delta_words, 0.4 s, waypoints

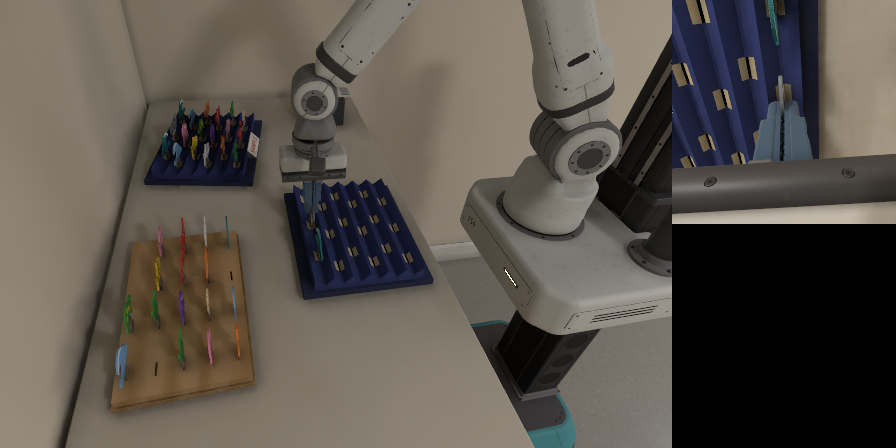R -17 510 639, 0 100 0, -98 0 -20, 1. Base. Camera 590, 4 65 76, 100 -6 0

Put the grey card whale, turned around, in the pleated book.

R down 12 tipaway 0 close 1 B500500500
